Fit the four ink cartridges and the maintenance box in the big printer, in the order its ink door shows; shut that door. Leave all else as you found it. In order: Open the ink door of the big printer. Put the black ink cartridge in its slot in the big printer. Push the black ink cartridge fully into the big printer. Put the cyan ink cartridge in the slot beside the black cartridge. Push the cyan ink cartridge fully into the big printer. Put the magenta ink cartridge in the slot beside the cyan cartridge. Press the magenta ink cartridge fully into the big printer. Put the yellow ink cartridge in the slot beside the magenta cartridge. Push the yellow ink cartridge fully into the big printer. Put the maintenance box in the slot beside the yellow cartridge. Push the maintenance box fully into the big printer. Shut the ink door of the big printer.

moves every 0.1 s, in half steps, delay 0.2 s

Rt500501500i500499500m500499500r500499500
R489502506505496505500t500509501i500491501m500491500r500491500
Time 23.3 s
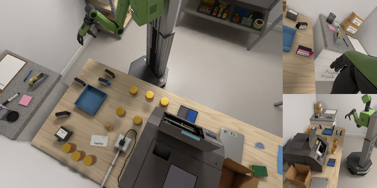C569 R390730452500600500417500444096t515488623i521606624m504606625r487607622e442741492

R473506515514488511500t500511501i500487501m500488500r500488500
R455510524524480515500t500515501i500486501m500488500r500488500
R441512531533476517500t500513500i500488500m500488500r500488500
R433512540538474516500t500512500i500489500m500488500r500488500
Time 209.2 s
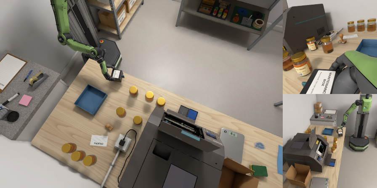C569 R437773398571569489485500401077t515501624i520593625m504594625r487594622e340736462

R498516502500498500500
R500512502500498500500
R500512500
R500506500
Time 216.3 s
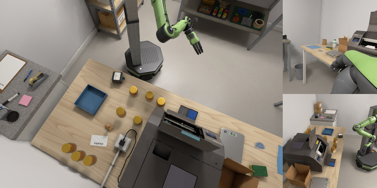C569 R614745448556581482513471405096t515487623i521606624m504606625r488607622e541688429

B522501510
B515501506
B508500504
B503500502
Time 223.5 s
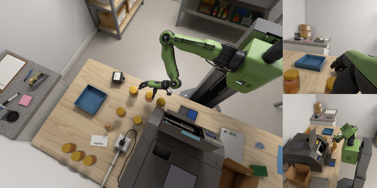C569 R503747348450581469420471552096t515487623i521606624m504606625r488607622e537690417

hold
hold
R470496508499510506500
R437492518498520512500
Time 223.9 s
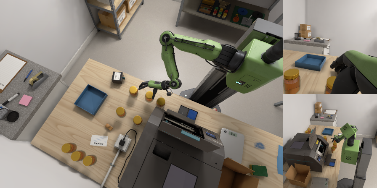C569 R503747348450581469420471552096t515487623i521606624m504606625r488607622e537690417

R415488530495530513500
R405486538495536515500
R402484550493540515500
R405484559493544515500
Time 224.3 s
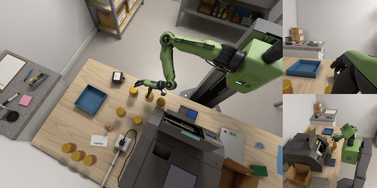C569 R491746351442577475429467563096t515487623i521606624m504606625r488607622e538694417

R409486568493546513500
R414492577492548511500
R425500583491552506500
R438508586491552502500
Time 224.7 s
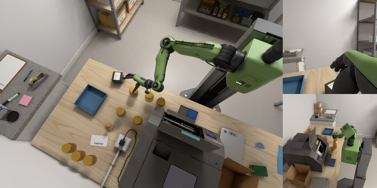C569 R468742366428570494460465585096t515487623i521606624m504606625r488607622e539703413

R453518582490552498500
R466528579489550496500
R480538571487550491500
R488546563488546487500
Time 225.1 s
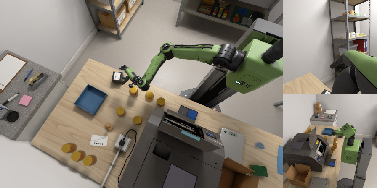C569 R455745385431570517495472596096t515487623i521606624m504606625r488607622e539711404

R487546546487534481500
R484540531486522479500
R480536518484512478500
R479534512484506477500
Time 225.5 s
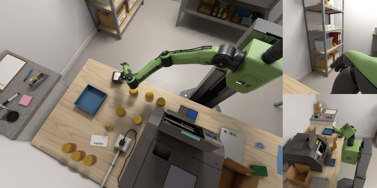C569 R452755397446580528521481596096t515487623i521606624m504606625r488607622e536714393

R485536505482500476500e481484449
R492536498482498478500
R499530494483496480500
R504528491487496485500
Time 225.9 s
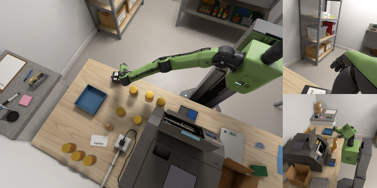C569 R449763399461590520522488597096t515487623i521606624m504606625r488607622e533713384

R501514494491498492500
R500504498
R502500502
hold
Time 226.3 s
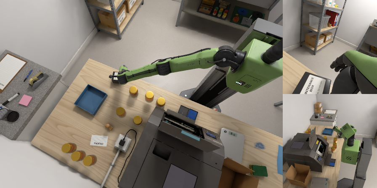C569 R449769397471595510519496598096t515487623i521606624m504606625r488607622e531708377

hold
hold
R493500505506500513500
R488504510509500524500
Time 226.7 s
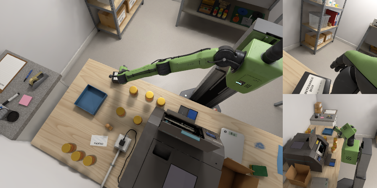C569 R450769397471595510519496598096t515487623i521606624m504606625r488607622e531708377

R488508510510498531500
R491508504508496532500
R498512500506494534500
R505516495504492533500
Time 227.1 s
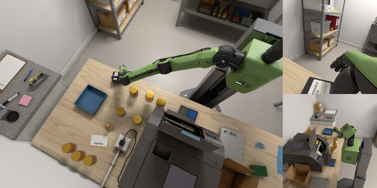C569 R447770399454588515519493598096t515487623i521606624m504606625r488607622e534713382

R512520492500490529500
R514520491498490522500
R503518495496494507500
R490516500497498495500
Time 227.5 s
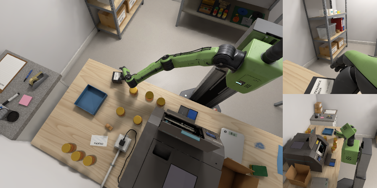C569 R447773398435575513514496599096t515487623i521606624m504606625r488607622e540719393

R484514501496498489500
R487516502496498487500
R492516500496498487500
R494514499496498487500
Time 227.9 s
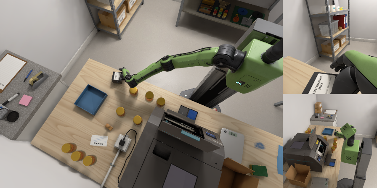C569 R445777398438578509512498599096t515487623i521606624m504606625r488607622e539720390

R496508497
hold
hold
hold
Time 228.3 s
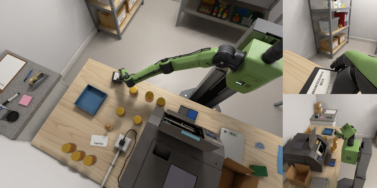C569 R445779397442581507511499599096t515487623i521606624m504606625r488607622e538719386

hold
Rt500504501i500492501m500496500r500496500
Rt500512501i500484501m500488500r500488500
Rt500513501i500485501m500488500
Rt500514500i500492500m500488500r500489500
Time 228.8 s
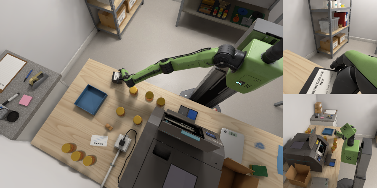C569 R445779397442581507511499599096t515490624i521601625m504604625r488604622e538719387

Rt500507501m500499500r500493500
Rt501524501i500486501m500496500
Rt502540498i500477500m500491500r500496500
Rt502546495i500474499m500488499r500495500
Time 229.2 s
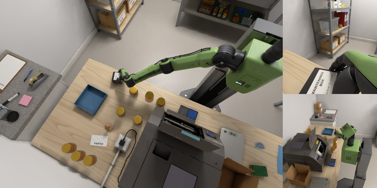C569 R445779398442581507511499599081t515498624i521593625m504594625r488593622e538719387

R500494500500502500500t502546493i500471498m500487499r500494500
R500472500500510500500
R498444500502518500500
R497418495502520500500r500493500
R499404485502518500500
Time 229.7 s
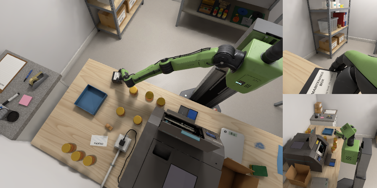C569 R445776398443581510516499599077t515500625i521593625m504593625r487593622e537717386

R497402463503504505500
R500412439506488509500
R510426418508474512500
R520440408508464512500
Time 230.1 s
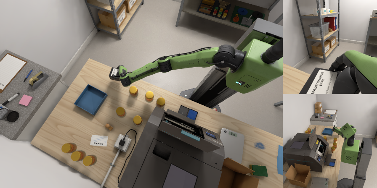C569 R444759394443580516524498597077t515500624i521593625m503593625r487593621e534713386

R535452403508460510500
R547458405506460509500
R561466410507460507500
R570470414505460505500
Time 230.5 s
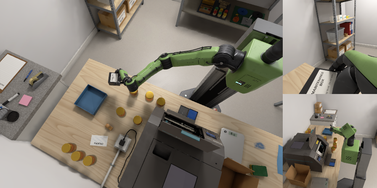C569 R448745375434575506501493600078t515500624i521593625m503593625r487593621e536714393

R579476422505462503500
R587478430504464503500
R592482437504464501500
R594484445504466501500
